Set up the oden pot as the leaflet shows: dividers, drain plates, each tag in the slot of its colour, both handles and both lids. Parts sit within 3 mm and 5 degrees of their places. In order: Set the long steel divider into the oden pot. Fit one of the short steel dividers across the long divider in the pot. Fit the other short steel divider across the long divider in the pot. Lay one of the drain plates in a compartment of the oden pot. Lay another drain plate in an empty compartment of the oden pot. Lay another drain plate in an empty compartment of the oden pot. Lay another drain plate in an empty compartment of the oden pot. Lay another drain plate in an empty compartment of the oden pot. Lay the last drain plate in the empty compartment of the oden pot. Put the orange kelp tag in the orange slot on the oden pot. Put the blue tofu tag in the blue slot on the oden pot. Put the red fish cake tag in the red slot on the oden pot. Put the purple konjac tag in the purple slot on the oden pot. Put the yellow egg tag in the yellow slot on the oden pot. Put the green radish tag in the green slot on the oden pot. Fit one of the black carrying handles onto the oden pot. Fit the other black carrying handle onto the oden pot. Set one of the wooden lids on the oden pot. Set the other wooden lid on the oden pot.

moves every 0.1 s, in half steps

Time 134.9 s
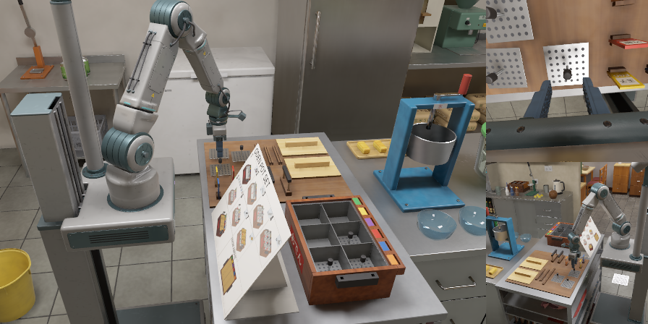C532 R480695582500600500512500401042e451562543

R502530499500500503500
R500544500
R501544502
R500536500
R500524500
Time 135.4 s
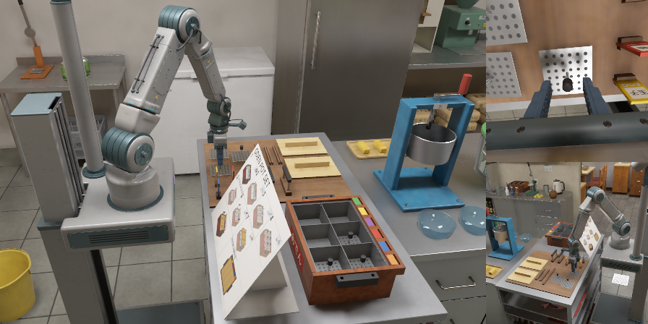C532 R480704582499600500512500401042e455568548

hold
R500504500
hold
hold
hold
R500498500500500500460
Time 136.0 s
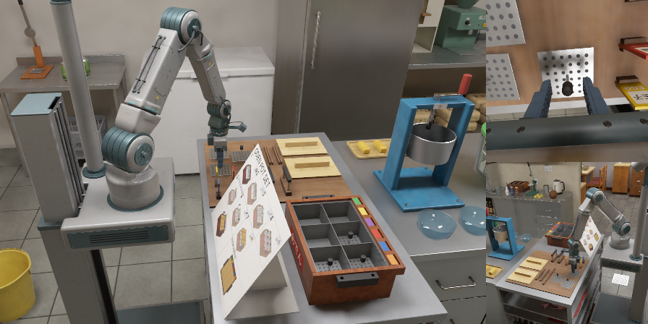C532 R480706582499600500512500401042e456569549

R500498500500500500460
R500500500500500500460
R500500500500500500487
hold
hold
R502488499
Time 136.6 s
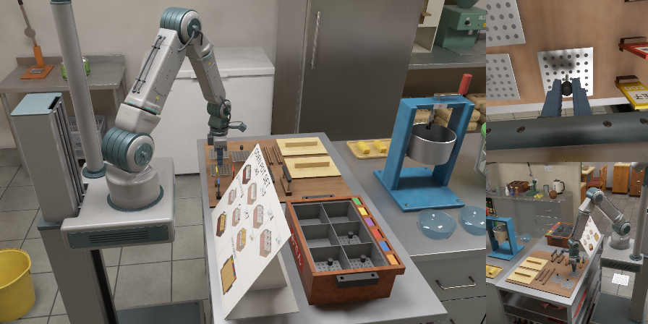C532 R480706582499600500512500401013e456569549

R500468497
R504444495
R510424490
R520416483
R530420474
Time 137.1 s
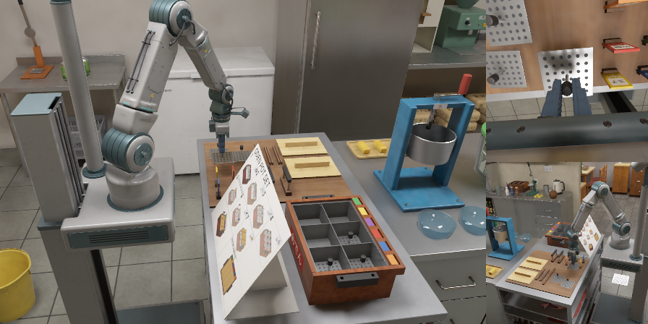C532 R483689580499600500512500401013e451561540

R542432466
R552442459
R562454452
R570466446
R577478439
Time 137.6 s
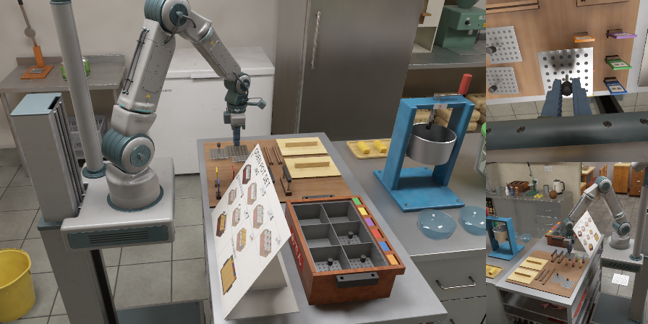C532 R498677568499600500512500401013e451555528

R583486434499500498500
R588494431
R590498430
R590500430
R590500430
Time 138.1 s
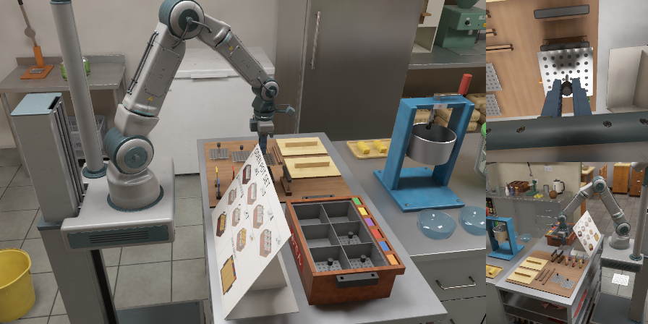C532 R521676549499600500512500401013e460557522

R590500430
R589500428
R588498426
R582498423
R577500419
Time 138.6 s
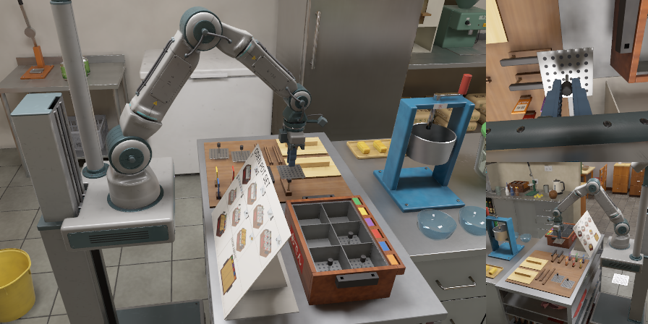C532 R543676530499600500512500401013e473563516

R571500413
R562498407
R550498404
R538500400
R525500397
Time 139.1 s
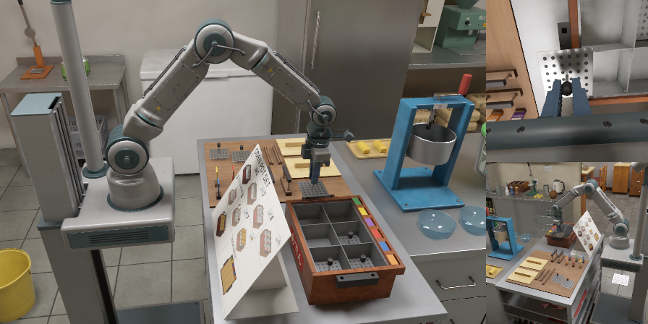C532 R556676505499600500512500401013e482568506

R515500392
R502500388
R493500390
R490502392
R493504403
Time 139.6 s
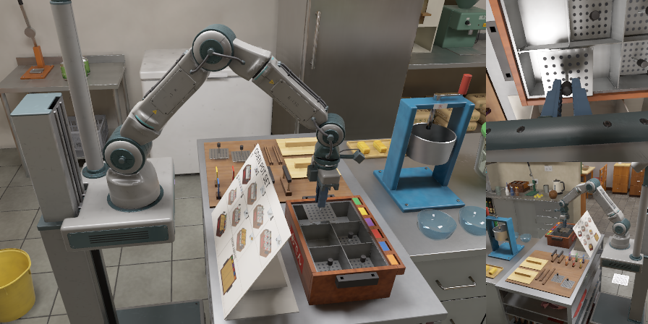C532 R556676477499600500512500401013e484568493

R494508419
R496512442
R496514466
R498512484
R499508496
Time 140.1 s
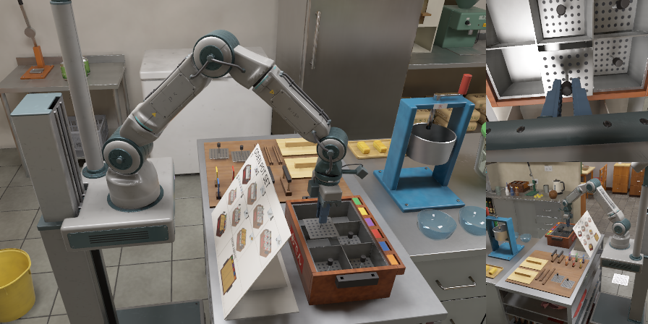C532 R555679466499600500512500401013e485570487

hold
hold
hold
R500516500
R501536502e518514505
R501554502e525524504
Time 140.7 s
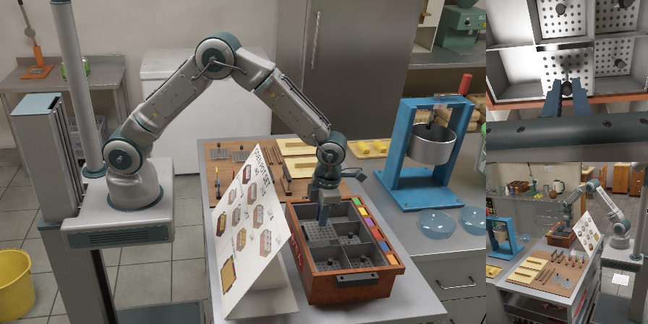C532 R555683466499600500512500401013e487572487

R501562502
R498562501
R500554500
R500540500
R500528500
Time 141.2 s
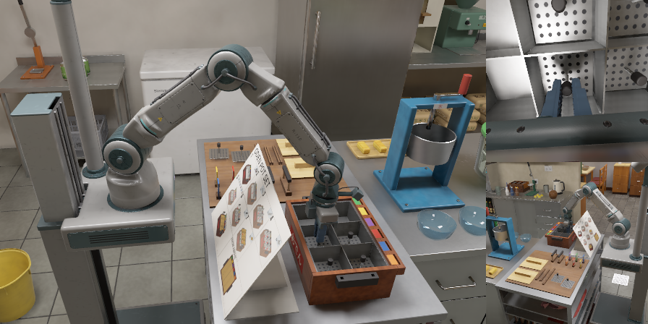C532 R555697466499600500512500401013e493579486

hold
hold
R498504501500500500529
hold
hold
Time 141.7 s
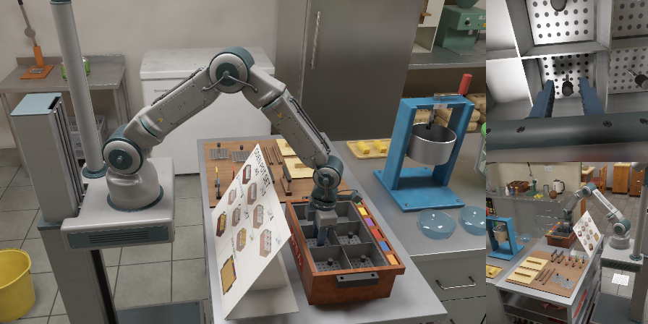C532 R554699466499600500512500401042e494579486

hold
R499494498
R502478499
R501458502
R501444512
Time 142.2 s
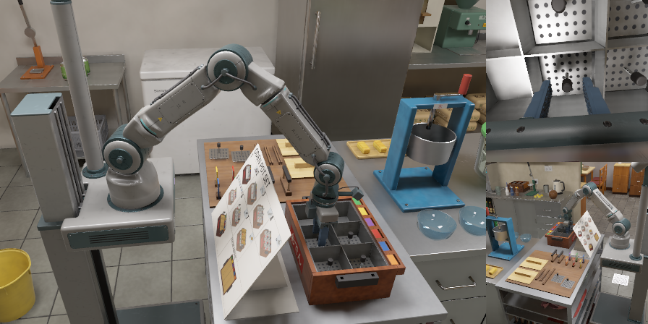C532 R555697466499600500512500401042e492577487

R500440527
R502450555
R501462582
R504476603
R504486610
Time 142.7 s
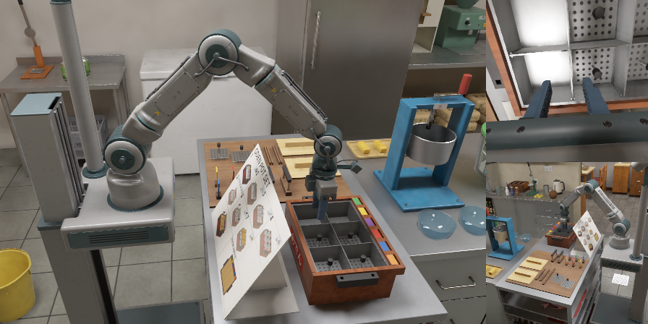C532 R555684479500600500512500401042e487571495

R501494612
R495498611
R488500611
R479500610
R471500608
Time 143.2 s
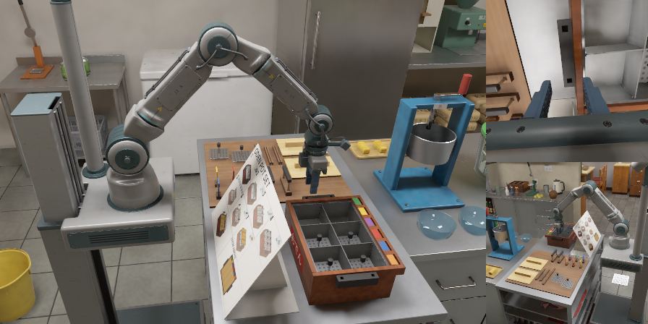C532 R554683508500600500512500401042e484570509

R464500606
R459500605
R455500603
R450500599
R446500597
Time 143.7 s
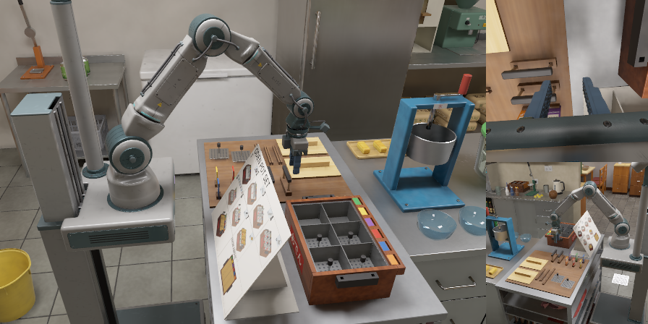C532 R543683538500600499512499401042e477567521

R443500596
R440500596
R440500596
R439500594
R440500596
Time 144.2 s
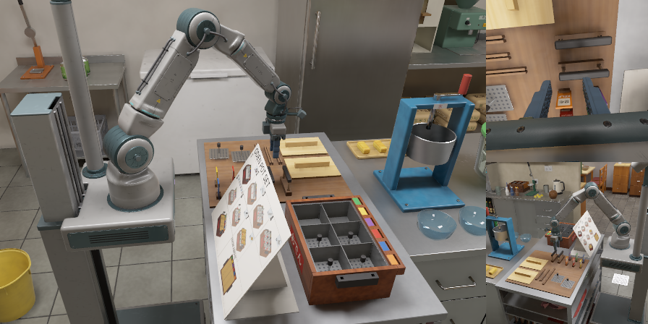C532 R528683563500600499512499401042e469566532

R440500596
R442500595502500499500
R441502593
R441504593
R442510595
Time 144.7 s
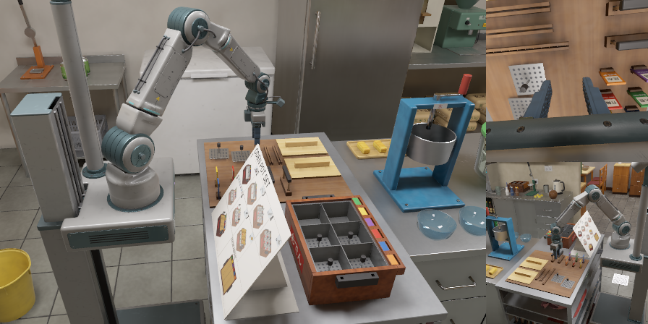C532 R513683588500600500512500401042e462568543

R444518591e475524554
R448526583
R457534564
R471540545
R484538523
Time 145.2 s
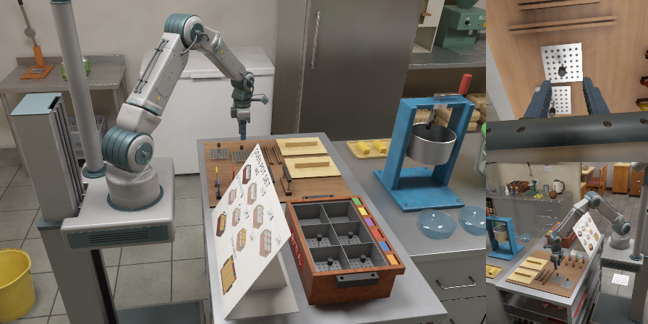C532 R501691607500600499512499401042e458575555

R494530509
R500516503
hold
hold
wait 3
R502498499
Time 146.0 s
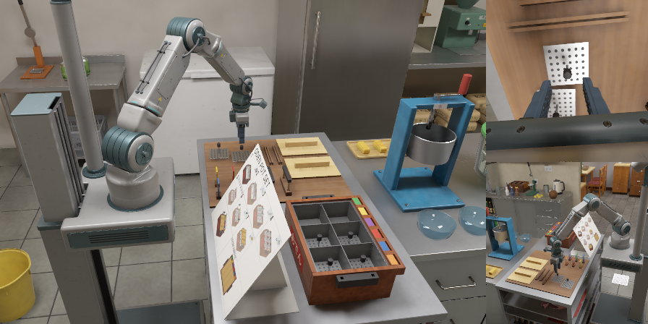C532 R501695609500600500512500401042e458577558

hold
R502500499
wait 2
R502516499
R503532498
R502544499500500503500
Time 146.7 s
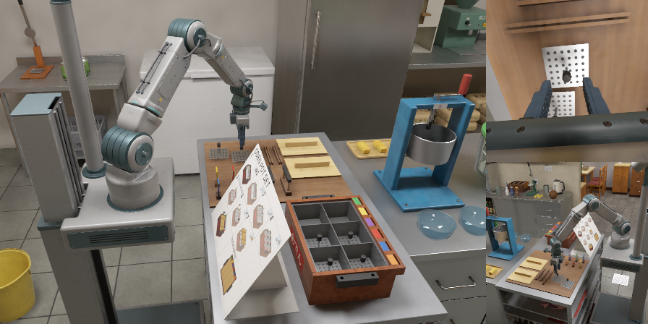C532 R501697608500600500512500401042e459579559

R502546499
R500538500
R500526500
R498512501
hold
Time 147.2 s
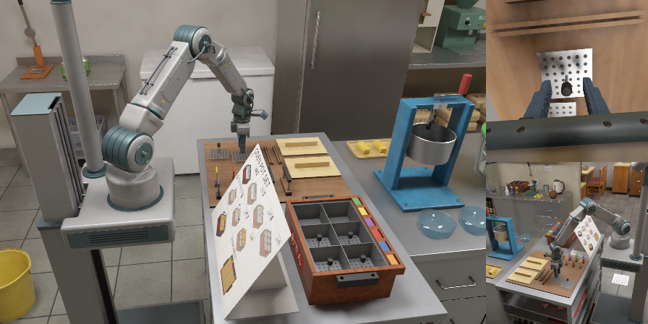C532 R501706608499600500512500401042e462584561

hold
hold
hold
R500500497500500500460
R500500497500500500460
R500500500500500500466
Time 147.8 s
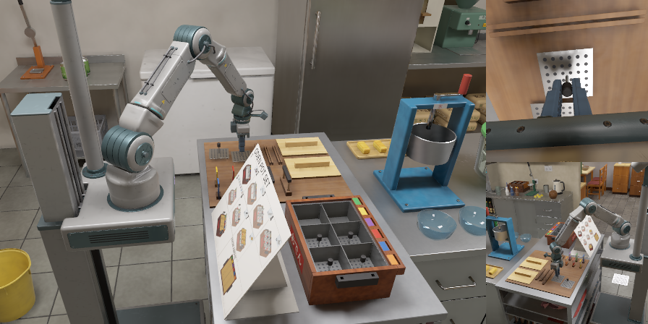C532 R501706608499600500512500401013e462584561

hold
R500496500
R500478497
R502456496
R508438487
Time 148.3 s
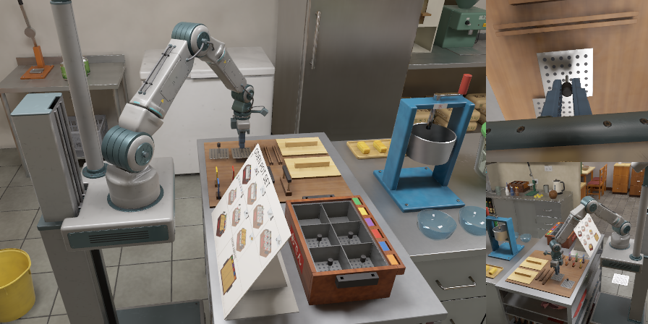C532 R502701608499600500512500401013e461581560

R516428474
R528430456
R537440442
R549454427
R556462417
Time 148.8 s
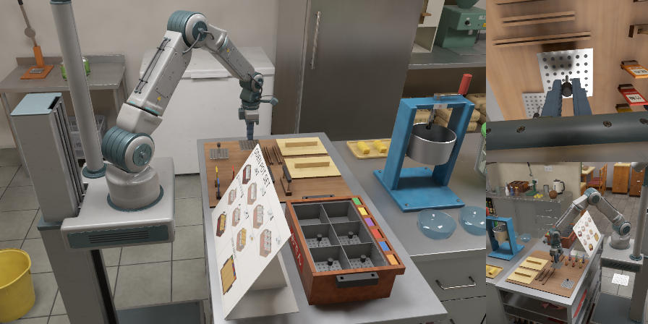C532 R511685594499600500512500401013e461571548

R559472407
R560480404
R563488405
R564492404
R564492404
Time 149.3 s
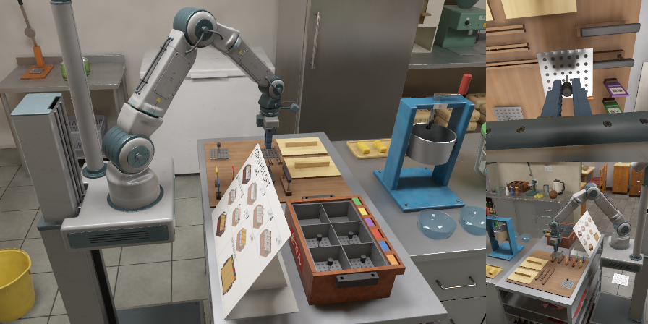C532 R526681569499600500512500401013e467566535

R561492403499500498500
R563492405
R563492405
R564492404
R561492403
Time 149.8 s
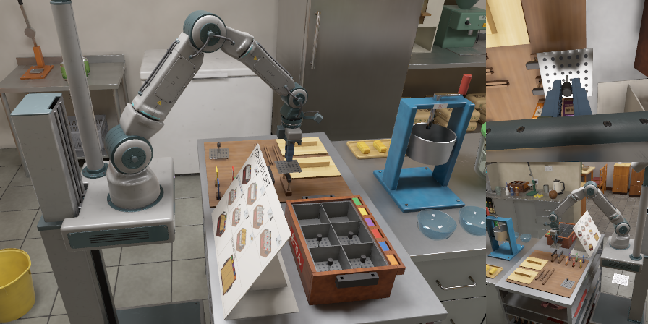C532 R542679544499600500512500401013e475566524

R561492403
R563492405
R564492404
R561492403
R561492403
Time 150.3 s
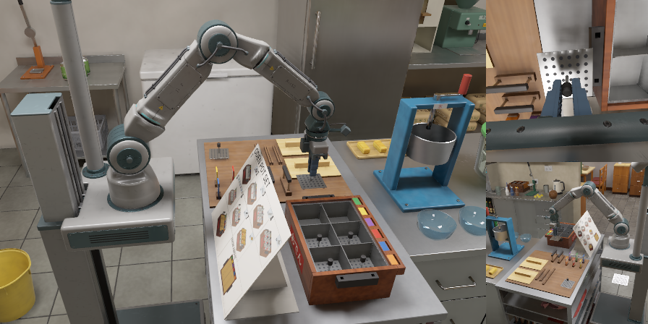C532 R558677518499600500512500401013e484570513

R563494405
R561496406
R559498410
R551500423
R541504437
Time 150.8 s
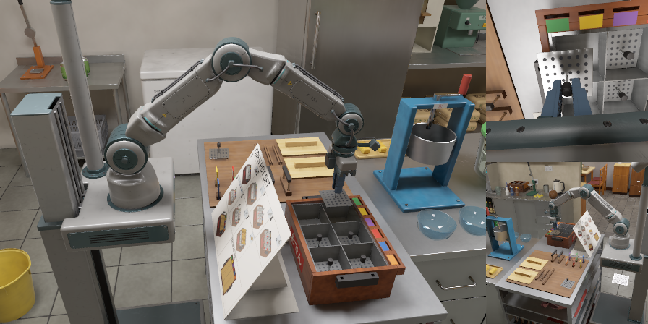C532 R573677496499600500512500401013e493578502

R526510460
R514512478
R504508492
R502504499
hold
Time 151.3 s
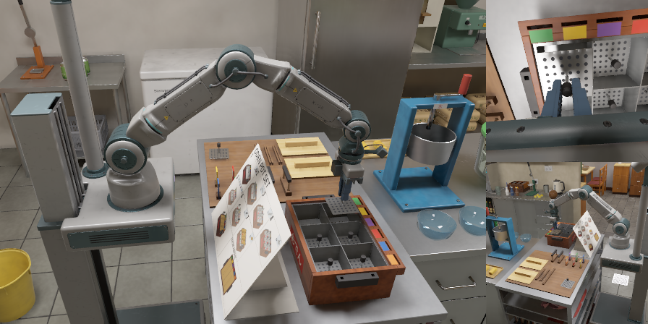C532 R575679491499600500512500401013e496582499

hold
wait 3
R499516498
R500536497
R500554497
R500562500
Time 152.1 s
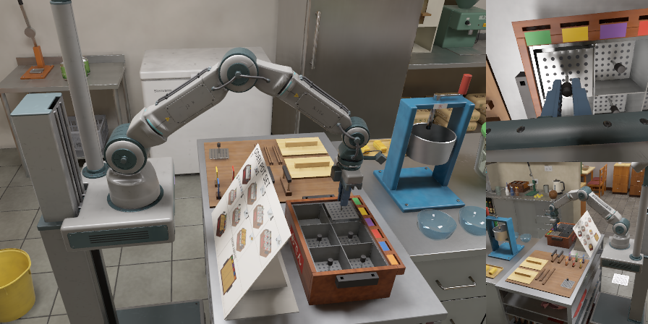C532 R576686491499600500512500401013e498584499

R498562501
R500556500
R500540500
R500528500
R500512500
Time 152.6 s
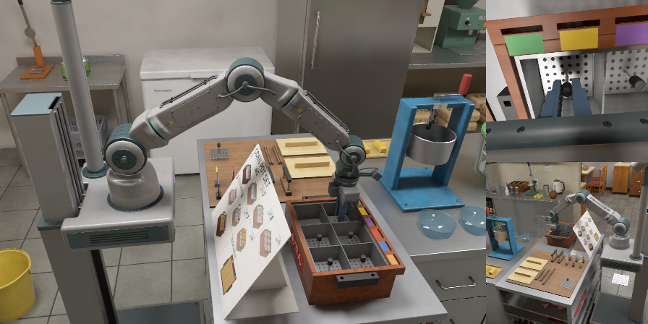C532 R575698491499600500512500401013e502590499

hold
hold
R500500500501500502529
hold
hold
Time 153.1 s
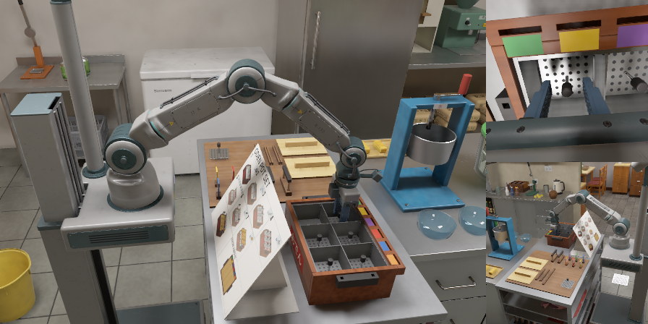C532 R575699491499600500512501401042e503591498

hold
R500490500
R500470500
R495452503e482472513
R488444514e475464517
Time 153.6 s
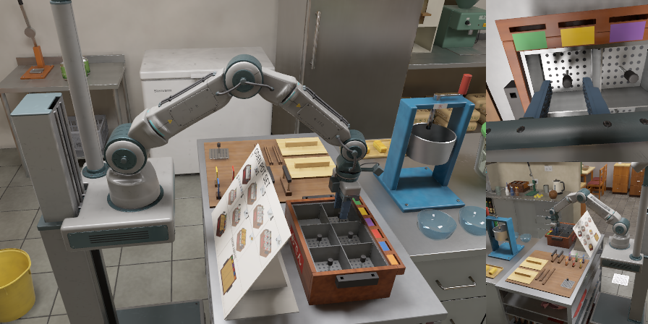C532 R575692492499600500512501401042e501588499

R473448534e467456523
R456458553e459450529
R442470570e454448535
R433480582500502500500
R431488585
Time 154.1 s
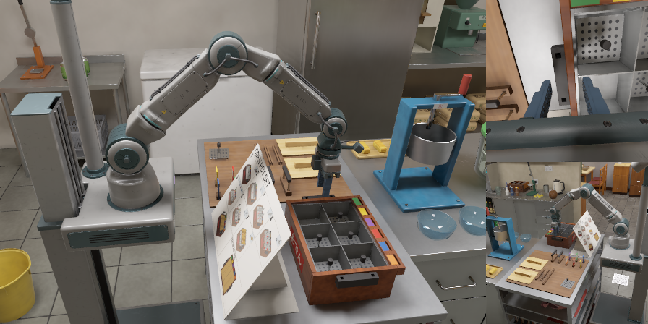C532 R562684508499600500511500401042e491576507

R429494587
R429498587
R429500587
R431502585500502500500
R431502585
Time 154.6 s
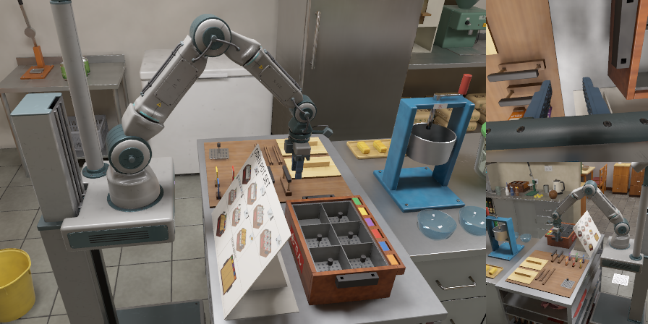C532 R544683531500600500510500401042e479567517

R428502585
R429500587
R429500587
R429500587500502500500
R428502585
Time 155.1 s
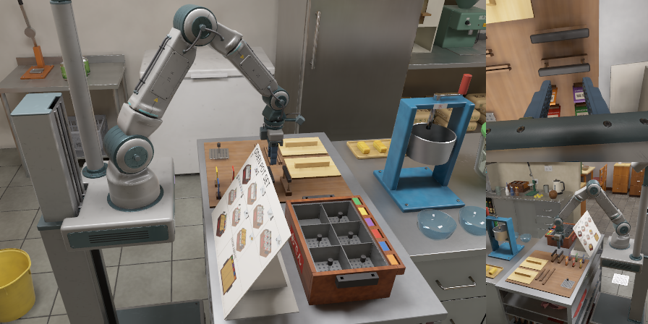C532 R525683553500600500509500400042e468563527

R431500585
R431500585501500502500
R429500587
R428502585501502502500
R428500585
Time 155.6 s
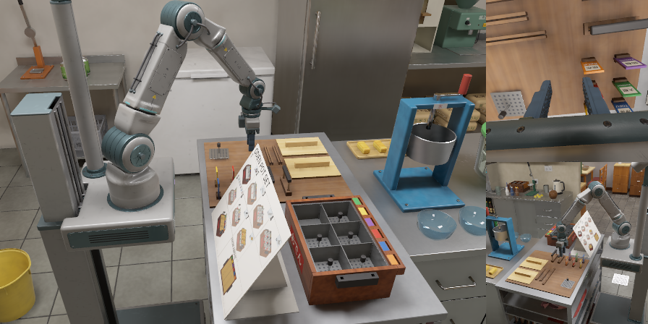C532 R507684576499600500509500400042e459562536

R431500585
R429502587
R429504587
R429506587500502500500
R431512583
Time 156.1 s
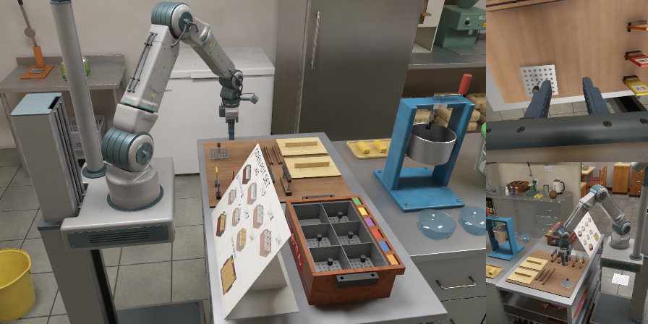C532 R489685599500600500508500400042e451565547

R433520579
R443528569
R456536553
R474538533
R489534515
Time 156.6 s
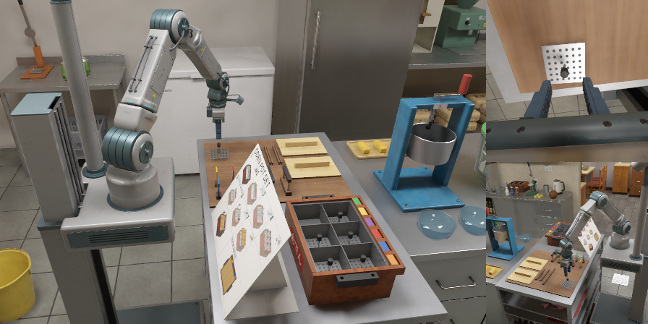C532 R478692612500600499508499400042e446572558

R498522504
hold
hold
R500498500
hold
R500508500
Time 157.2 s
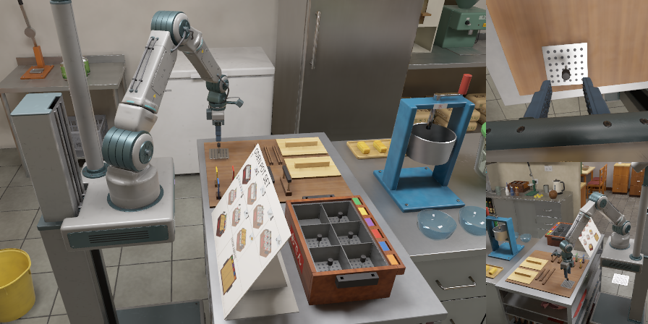C532 R478695613500600500508500400042e447573559

R501522502
R501538502
R501544502
R500540500
R499530498
